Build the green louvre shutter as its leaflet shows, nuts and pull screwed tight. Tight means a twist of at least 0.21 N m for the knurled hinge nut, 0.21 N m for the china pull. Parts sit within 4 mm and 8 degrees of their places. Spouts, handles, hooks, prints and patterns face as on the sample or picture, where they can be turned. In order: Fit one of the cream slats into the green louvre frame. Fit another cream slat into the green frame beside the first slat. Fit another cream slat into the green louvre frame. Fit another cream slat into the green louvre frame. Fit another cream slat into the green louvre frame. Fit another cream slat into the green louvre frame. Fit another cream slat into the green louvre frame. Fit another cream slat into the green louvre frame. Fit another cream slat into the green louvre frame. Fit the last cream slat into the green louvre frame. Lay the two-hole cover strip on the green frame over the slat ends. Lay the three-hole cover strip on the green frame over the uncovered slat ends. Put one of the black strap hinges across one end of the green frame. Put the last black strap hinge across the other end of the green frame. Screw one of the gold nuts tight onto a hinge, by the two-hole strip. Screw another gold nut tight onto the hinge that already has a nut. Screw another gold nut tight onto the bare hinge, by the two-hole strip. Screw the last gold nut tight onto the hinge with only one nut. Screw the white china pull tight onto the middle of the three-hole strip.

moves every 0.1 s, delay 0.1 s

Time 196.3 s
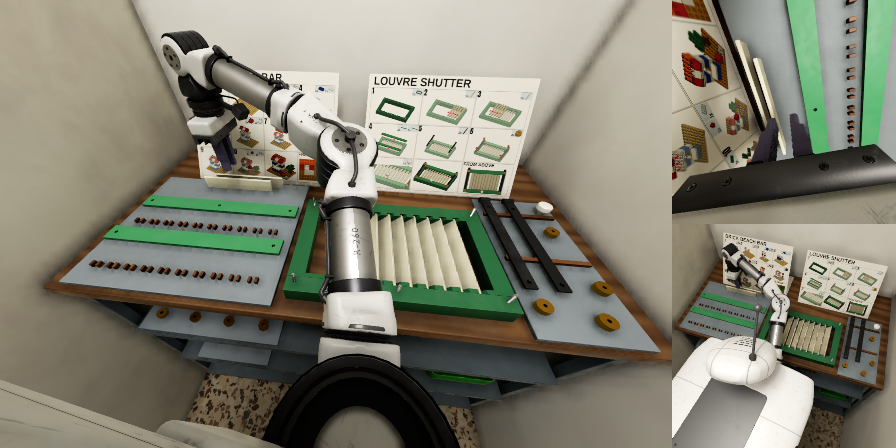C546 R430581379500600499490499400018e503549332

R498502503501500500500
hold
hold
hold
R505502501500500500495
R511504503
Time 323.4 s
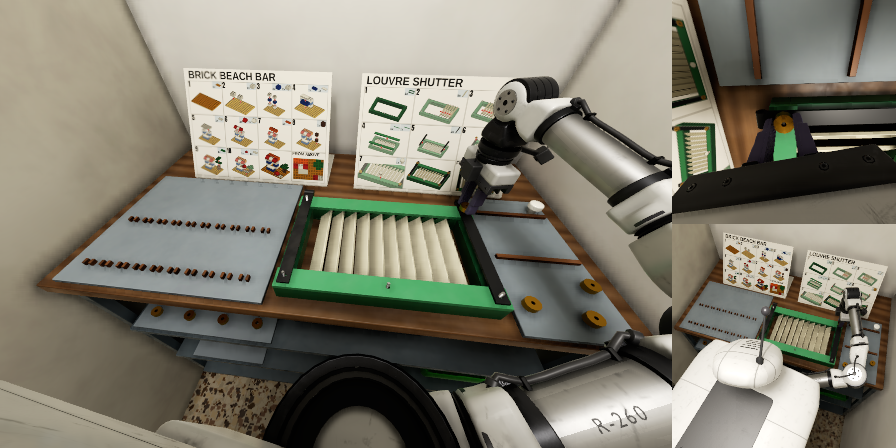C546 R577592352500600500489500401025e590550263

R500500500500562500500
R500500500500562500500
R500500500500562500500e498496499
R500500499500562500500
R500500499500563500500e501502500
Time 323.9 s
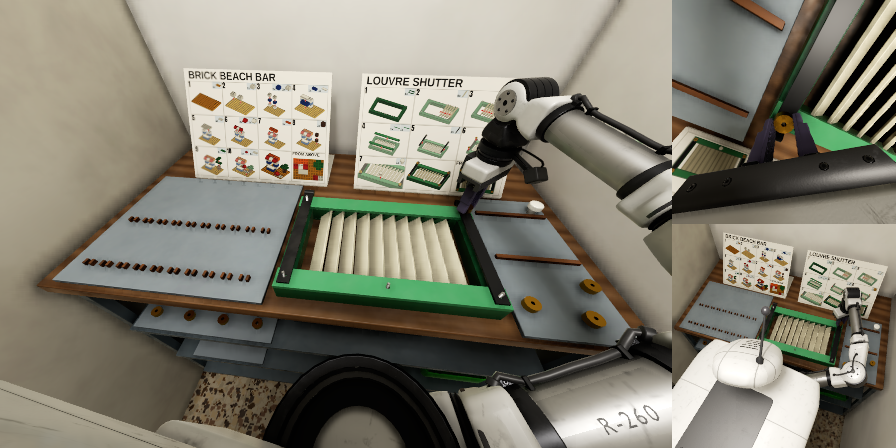C546 R577592352500600500407499463025e588545262

R500500499500563500500
R500500499500562500500e501502500
R500500499500562500500
R499500499500562500500e500500500
R499500499500562500500e501502499
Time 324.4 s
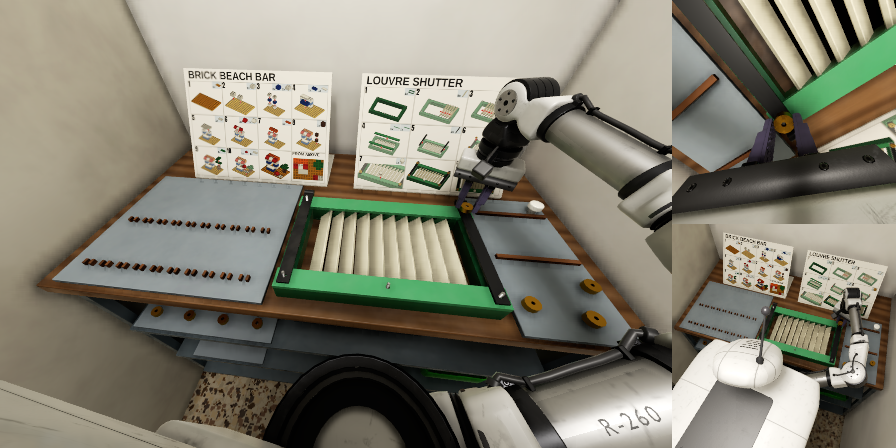C546 R577592352500600500417500556025e588545262

R499500499500562500500
R499500500500562500500e501502500
R499500500500563500500
R501500500500483500500e500500499
R501500500
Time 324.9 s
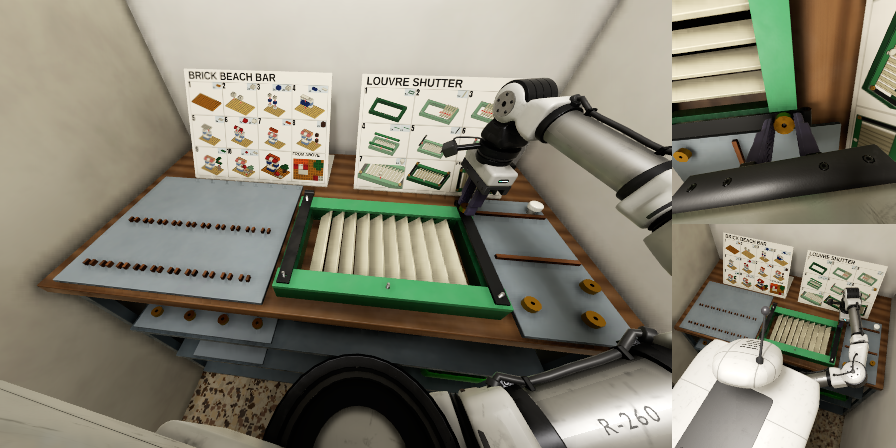C546 R577592352500600500505500600028e588545262

hold
hold
hold
R500500500500504500500
R500500500500507500500
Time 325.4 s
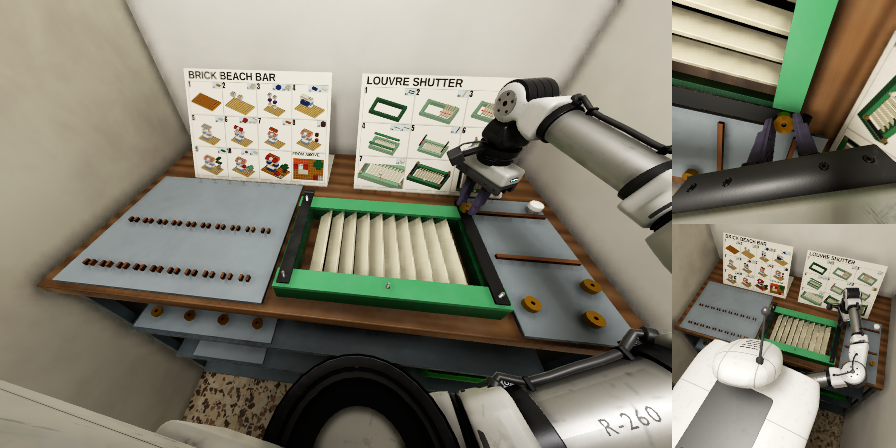C546 R577592352500600500464500593025e588545262

hold
hold
R500500500500502500500
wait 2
R500500500500502500512
hold
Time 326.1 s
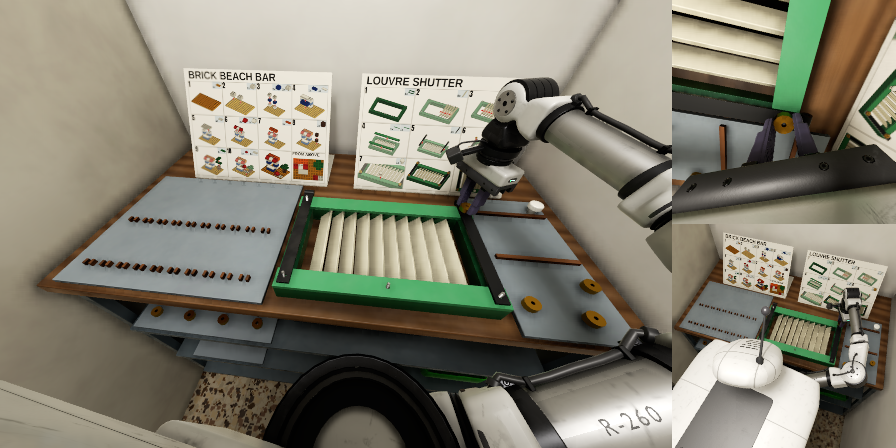C546 R577592352500600500468500595025e588545262

hold
hold
R500500500500500500500
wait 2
R500494500
R500488498500499500500
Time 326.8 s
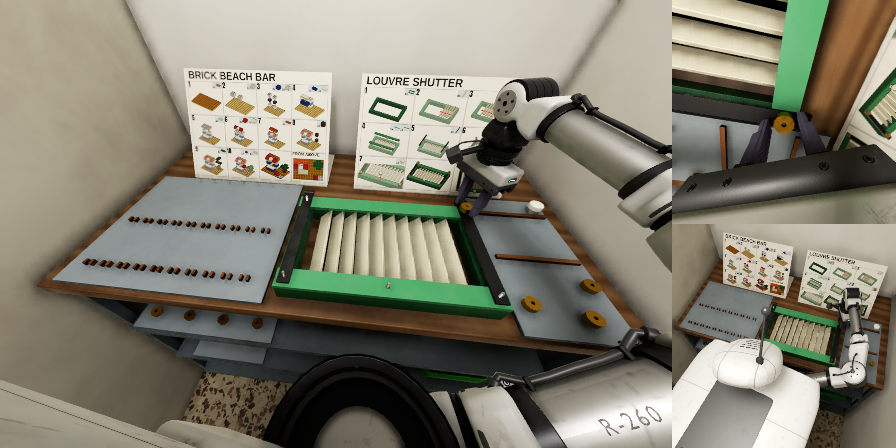C546 R577592352500600500469500595037e588545262

R502484491500494500500
R504484482500488500500e500494483
R505487477500479500500e502498478
R505491476500470500500e504504478
R506495474500461500500e507512477
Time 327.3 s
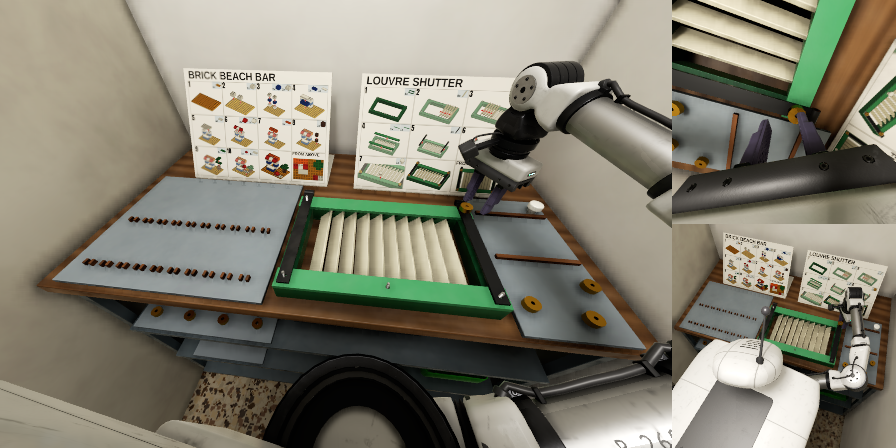C546 R578585346500600500454500589037e588543257

R506496471499454500500e507515476
R506497468499449500500e507517474
R507498467499447500500e505515472
R508499466500446500500e501507468
R507500465500446500500e497500466
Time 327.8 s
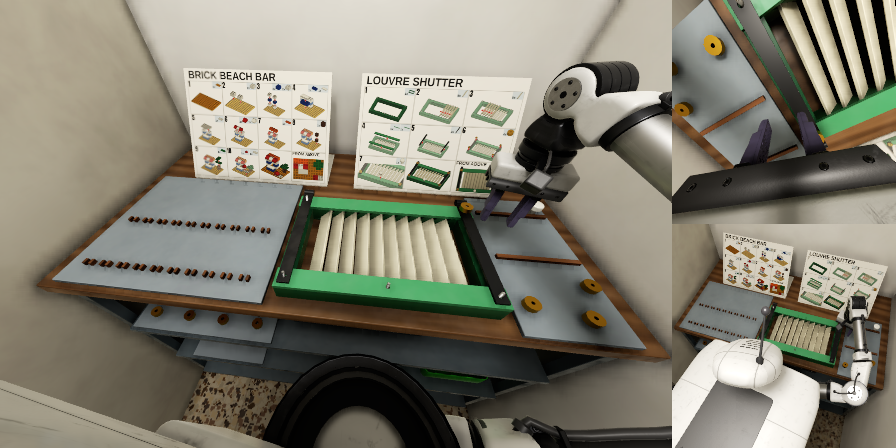C546 R582583329500600501402500520037e591550240

R507500466499446500500e496500466
R507501466499446500500e493498467
R507503467499446500500e493502467
R507504467500448500500e492502467
R506505471500453500500e491500470
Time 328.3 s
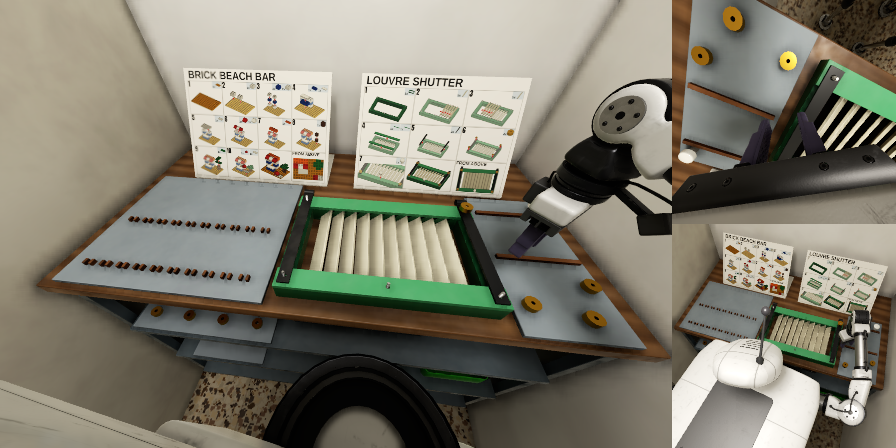C546 R586584314500600500420500440037e589550226

R506507474499459500500e491499474
R505508477499466500500e492502478
R505509479500474500500e491500478
R503509483500483500500e492500481
R502508487500491500500e494501486
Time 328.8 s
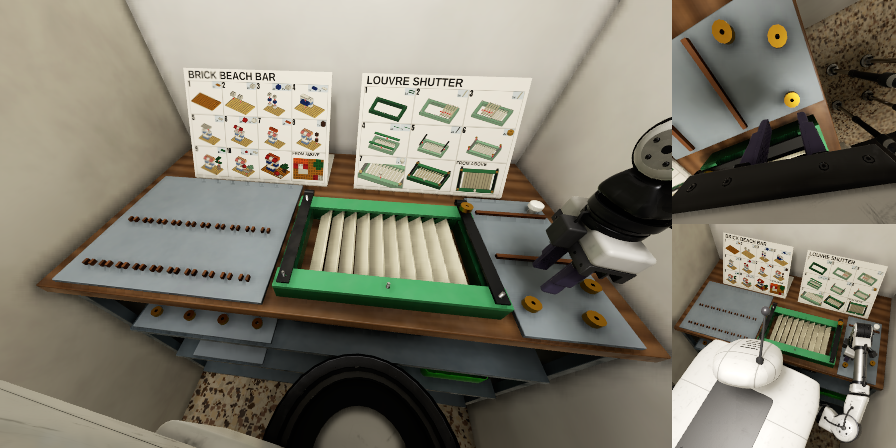C546 R589587301500600500475500403037e584551213

R501506493e498504493
hold
hold
hold
R501507500
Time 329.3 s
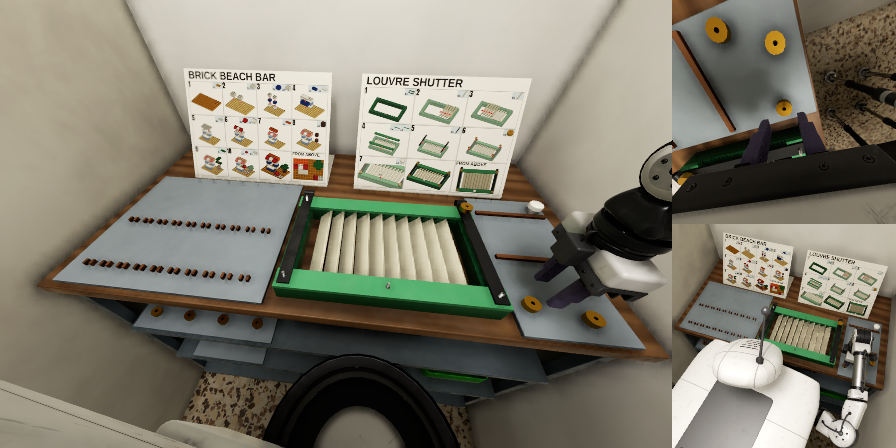C546 R589590297500600500483500401037e583552209

R501515499
R501522499
R501523499e501509497
R501520500
R500515500
